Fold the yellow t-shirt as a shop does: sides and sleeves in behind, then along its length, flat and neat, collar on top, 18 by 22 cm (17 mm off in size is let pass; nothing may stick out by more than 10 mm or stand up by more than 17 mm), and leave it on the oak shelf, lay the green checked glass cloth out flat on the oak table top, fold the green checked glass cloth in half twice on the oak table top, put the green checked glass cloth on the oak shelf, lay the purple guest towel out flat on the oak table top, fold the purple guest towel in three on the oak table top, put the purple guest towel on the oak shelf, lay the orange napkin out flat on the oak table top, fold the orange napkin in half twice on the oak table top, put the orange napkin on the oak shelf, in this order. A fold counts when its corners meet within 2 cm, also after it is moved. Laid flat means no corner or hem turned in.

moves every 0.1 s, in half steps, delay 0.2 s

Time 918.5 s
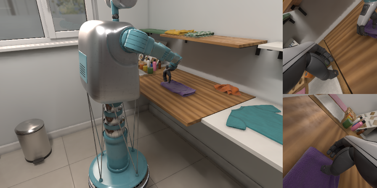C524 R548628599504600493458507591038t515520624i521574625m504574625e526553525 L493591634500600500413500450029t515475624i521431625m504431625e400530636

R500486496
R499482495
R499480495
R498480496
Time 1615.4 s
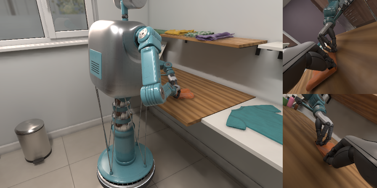C524 R554633532518588543560455566000t513547622i522545624m503546623e508581429 L555632554514591461482541589000t513444620i521457623m503450626e484578618

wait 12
R501510498
R501506498
R501504498497500500500
R500498497
R495494497496498499500
R491490496494496498500
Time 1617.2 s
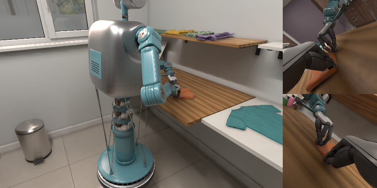C524 R554632532518589543560456567000t513547622i522545624m503546624e509581429 L555633555514591461482541589000t513444620i521457623m503450626e484578618

R487488494492496497500
R489490492491496496500
R494490491492492497500
R500490490491488499500
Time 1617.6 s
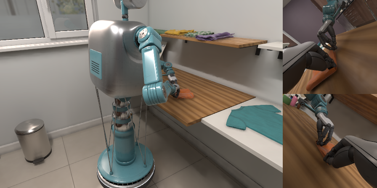C524 R552631531518590539558458570000t513547622i522545624m503546624e511579427 L555633555514591461482541589000t513444620i521457623m503450626e484578618

R506490487491484499500
R510490485493480500500t503506498i499497498m501500499
R513490485492480501500t502502499i500500499m501501500
R513490485492480501500t502507497i500496498m501500499
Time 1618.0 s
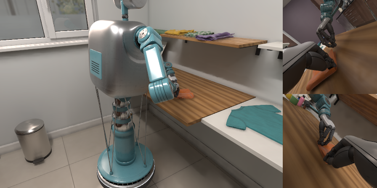C524 R551629528517592535551462577000t513547622i522545624m503546624e519574424 L555633555514591461482541589000t513444620i521457623m503450626e484578618

R513490485492478501500t501506497m500499499
R513490485493478500500t500498500i500499500m499501501
R512492486491480499500t500496500i499500500m499502501
R512492486490480500500
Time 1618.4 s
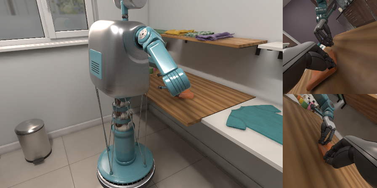C524 R554626525511594532539467586000t514547622i524549625m504549625e534562421 L555633555514591461482541589000t513444620i521457623m503450626e484578618

R513490485492478501500t500498500
R512490486492480501500
R508494489494484501500m501500500
R506496492496490499500
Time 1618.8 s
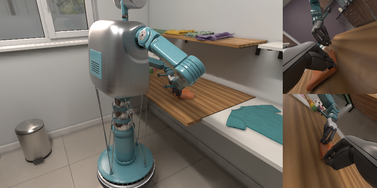C524 R556624521506596527525472593000t513543622i523550625m503551626e546550422 L555633555514591461482541589000t513444620i521457623m503450626e484578618

Rm501499499
hold
hold
Rm500499500
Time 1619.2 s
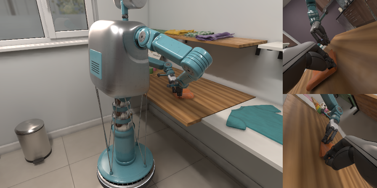C524 R557623519505597524517476595000t513543622i523550625m503551626e550544424 L555633555514591461482541589000t513444620i521457623m503450626e484578618

hold
hold
hold
Rt501500500
Rm500498499
hold
hold
hold
Rt501501500i499499500
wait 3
Rt501501500
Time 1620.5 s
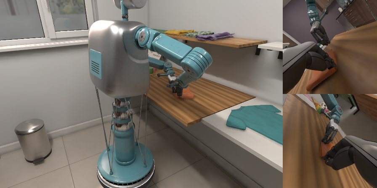C524 R557623519505597524517476595000t513543622i522550626m503550625e550545424 L555633555514591461482541589000t513444620i521457623m503450626e484578618

hold
hold
Rt501501500
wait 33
Ri500499500
hold
hold
hold
hold
hold
hold
hold
hold
hold
hold
Rt501500500
hold
hold
hold
hold
hold
hold
hold
hold
hold
hold
Ri501500500
hold
hold
hold
hold
hold
hold
hold
R502498501499498502500 L500502500
R504498501t500498500i500504501m500502500 L500498500
R509496504497498500500t500490501i501512502m499510501 L500490500e503490509
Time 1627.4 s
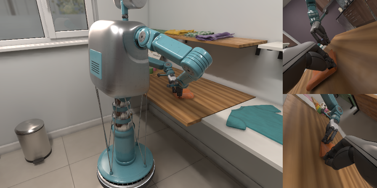C524 R557623519504597524517476596000t513542623i523549625m503550625e550545424 L555633555514591461482541589000t513444620i521457623m503450626e484578618

R510494507494496501500t500482501i500519501m500512500 L499482502
R515492510492494501500t501483501i500520501m501513500 L498476503499498502500
R516494511490494500500m501511500 L496474509500494503500
R517494514490494500500t501496500i499506499m501508500 L488472521503488502500
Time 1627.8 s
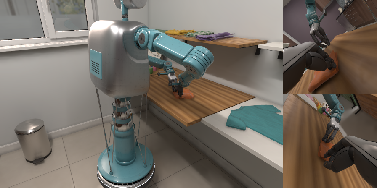C524 R559622520503598521515479597014t513531624i523561628m503560626e552544425 L555630555514591461482541590000t513444620i521457623m503450626e484576619

R516496516490492500500 L479472534505482503500
R517496517491492499500i499500499 L474470545507476505500t502507503i500496501m501502498
R519498518490492498500t501501501i499500499 L470470550507472505500t501509504i500495501m500501499
R519500518488494499500 L467470550507472505500t501508504i501496500e455454564
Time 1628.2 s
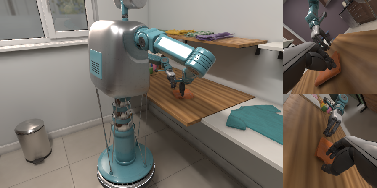C524 R563621523502599514510486599031t514524624i522570626m504569625e555545428 L552624561515593466471537588000t513444620i521457623m503450626e480574627

R520498521488494499500 L469470552508472506500t501504502i501499499m500504498
R521498519490492498500 L471470553508472506500t500508503i502497501m501503499
R519500518491492499500e517516524 L469472552507472505500t499513504i502494503m501501500
R517500517491494499500 L471474553504470505500
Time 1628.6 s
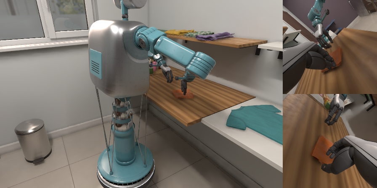C524 R567621527503600506504494600030t515525624i521570625m504569625e558550432 L546618572519595475452531582000t513444621i522455622m502448627e470564641

R516500516491496499500 L472476551504470505500t498512503i502495502
R511502515491496499500 L473478552502468504500i502496502
R511502512491496499500 L476480552500468503500t497510502i502497502m500502499
R509502511491498499500 L478482553499468502500i503497502
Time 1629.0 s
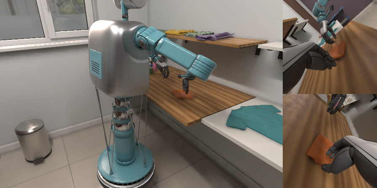C524 R571621530503600499500501600030t515525625i521570625m504569625e561554437 L540612584521596483434526570000t514446621i523454623m503448627e460556650

R509504511494498498500 L478484553499468502500t496509502
R509504511494498498500 L478484553497468500500
R506504512493498500500 L478482553497468500500i502497501
R509504511493498500500 L477482554499468502500
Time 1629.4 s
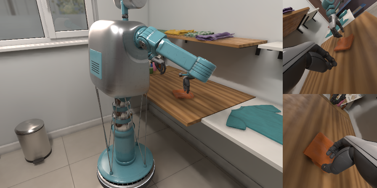C524 R573622533504600494498506600030t515525625i521570625m504569625e563557442 L535608595523596488419526552000t514448621i525453624m503449626e447555653

R509504511494498498500 L476482552499466502500i501498501
R508504510492496497500 L476482552500466500500
R508502510491496499500 L478484553500468500500
R508502510493498500500 L481486548499472502500
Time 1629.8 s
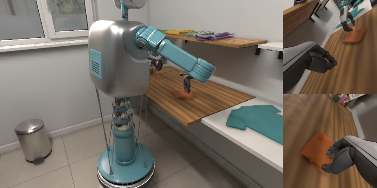C524 R575623535505599489496512599030t515525625i521570625m504569625e565560446 L530604607525596492409526531000t514449621i526451625m503450626e434555653

R508502510496498499500 L484486540499476502500i500499500
R505504506 L488490528500482500500
R502502504498500499500 L491494516500490500500
L497498508500496500500
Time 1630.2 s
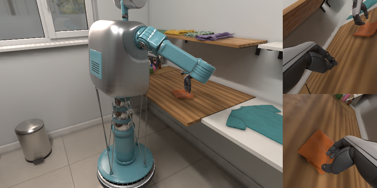C524 R576623537506599484494516598030t515525625i521570625m504569625e566562450 L526601617526597497404526512000t514449621i526451625m503450626e426553653

hold
hold
Li499500500
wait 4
Li501500500
hold
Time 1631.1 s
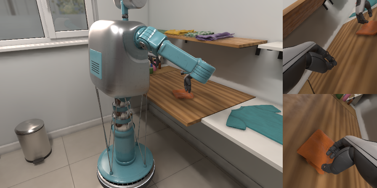C524 R576623537506598483494517598030t515525625i521570625m504569625e567562451 L525600618526597498404526509000t514449621i526451625m503450626e424552653

hold
hold
hold
hold
hold
Li499500500
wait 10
Lm499499500
Lt496507501
hold
Lt496506501
Lt496505502
R502500501
R503500502 B499500500
R505500503 B497500500
R507500505 B496500500
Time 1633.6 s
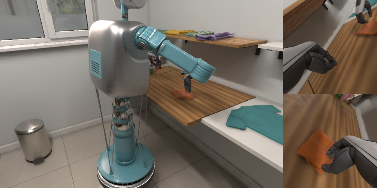C524 R577623537506598483494517598030t515525625i521570625m504569625e567562451 L525600618526597498404526509000t513450621i525451625m502450626e424552653

R508500506 B495500500
R510500507 B494500500
R511500508 Li500501500 B493500500
R513500509 Lm501500500 B492500500
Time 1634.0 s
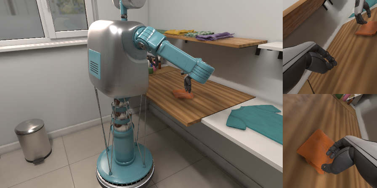C524 R577623537506598483494517598030t515525625i521570625m504569625e566563451 L524600617526597498404526509000t513450621i525451625m502450626e423552652

R516500511 B490500500
R518500513 B489500500
R517498514 B489500500
R520498514 B488500500
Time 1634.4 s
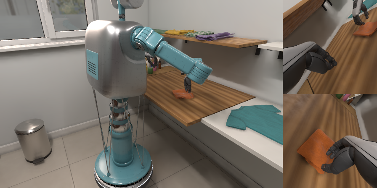C524 R577623537506598483494517598030t515525625i521570625m504569625e563563452 L520601615526597498404526509000t513450621i525451625m503450626e420552650

R523500516 B487500500
R523500516 Lm500499500 B486500500
R523500516 B486500500
R525500517 Lt496505501 B485500500
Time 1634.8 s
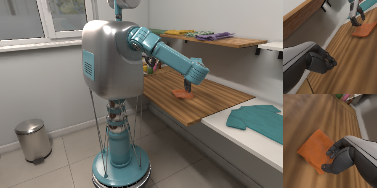C524 R576623537506598483494517598030t515525625i521570625m504569625e560564452 L516600612526597498404526509000t513450621i525451625m503450626e415552647

R526500518 B484500500
R526500518500500500500 B484500500
R526500518 B484500500
R530500521 B484500500
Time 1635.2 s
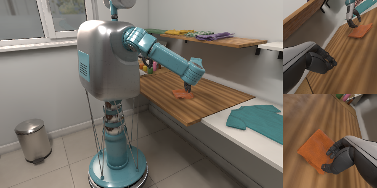C524 R576623537506598483494517598030t515525625i521570625m504569625e556565453 L510600608526597498404526509000t513450621i525452625m503450626e410552643

R528500519 B484500500
R526500518 B483500500
R528500519 Lt497505501 B483500500
R528500519 B484500500
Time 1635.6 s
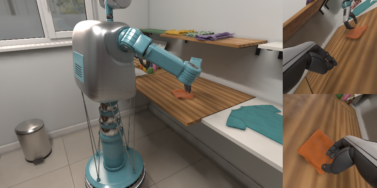C524 R576623537506598483494517598030t515525625i521570625m504569625e552566455 L504600604526597498404526509000t513450621i525452625m503450626e404552639

R527500521 B484500500
R526500518 Lm499499501 B484500500
R525498517 B485500500
R525498517 B485500500
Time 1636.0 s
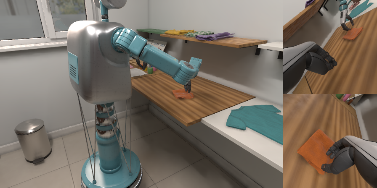C524 R576624537506598483494517598030t515525625i521570625m504569625e547566458 L498601599526597498404526509000t514451620i525452625m503450626e398552635

R525502517 Lm500499500 B486500500
R523500516 B486500500
R521500515 B487500501
R520500514 B488500501
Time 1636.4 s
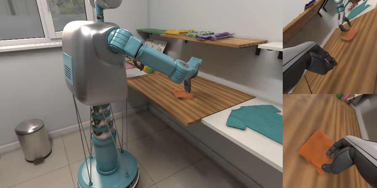C524 R576623537506598483494517598030t515525625i521570625m504569625e542565460 L493600596526597498404526509000t513451620i525452625m502450626e392552631

R518500513 B489500500
R516500511 B490500499
R515500510 B491500500
R515500510 B492500500
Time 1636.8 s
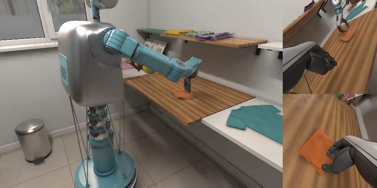C524 R576623537506598483494517598030t515525625i521570625m504569625e538564463 L489600593526597498404526509000t513451620i525452625m502450626e388552628

R511500508 B493500500
R510500507 B494500500
R508500506 B495500500
R505500506 Lm501500500
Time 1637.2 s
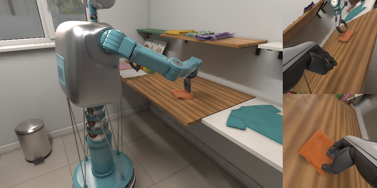C524 R576623536506598483494517598030t515525625i521570625m504569625e535563465 L486600591526597498404526509000t513451620i525452625m502450626e385552626

R503500502 Li499500499 B498500500
hold
hold
hold
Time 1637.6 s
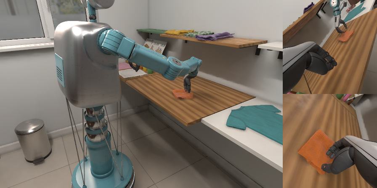C524 R576623537506598483494517598030t515525625i521570625m504569625e534563466 L485601590526597498404526509000t513451620i525452624m503450626e384552625

hold
R500502500
R501506498
R503512500 Li501500500
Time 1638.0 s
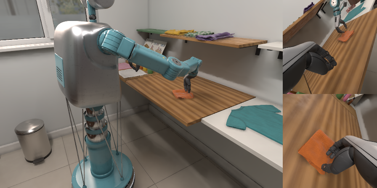C524 R576623537506598483494517598030t515525625i521570625m504569625e534563466 L485600590526597498404526509000t513451620i524452624m503450626e384552625

R503516500
R503518500
R503518500
R502514501
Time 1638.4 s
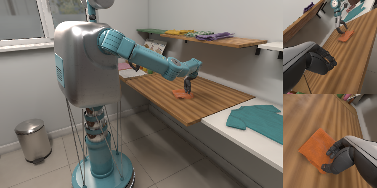C524 R576626536506598483494517598030t515525625i521570625m504569625e533563467 L485600590526597498404526509000t514451620i525452624m503450626e384552625

R501512498
R501512498
R500512500
R499510502
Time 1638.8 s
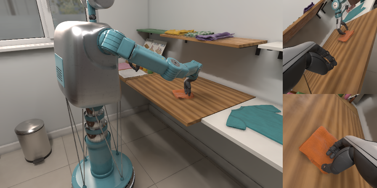C524 R577629536506598483494517598030t515525625i521570625m504569625e532564468 L485600590526597498404526509000t514451620i525452624m503450626e384552625

R500510500
R500508500 Lm499500500
R500506500 Li499500500
hold
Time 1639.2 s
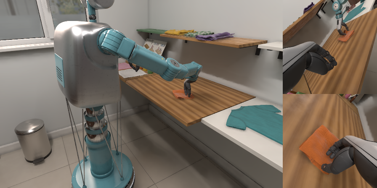C524 R577631536506598483494517598029t515525625i521570625m504569625e532565469 L485600590526597498404526509000t514451620i525452624m503450626e384552625

Lt497504501
Lm501500500
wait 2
R500502497498502499500
R496502495m500501500
R492502490500504500500i499501501
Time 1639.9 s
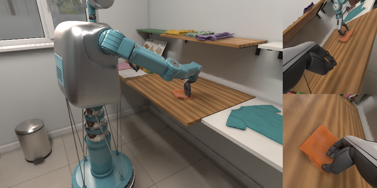C524 R577631536506598484494517598029t515525625i521569625m504569625e532565469 L485600590526597498404526509000t513452620i525451624m503450626e384552625

R490504486499508502500
R488504482499510502500i500500501
R485504480500512500500
R484504477500512500500
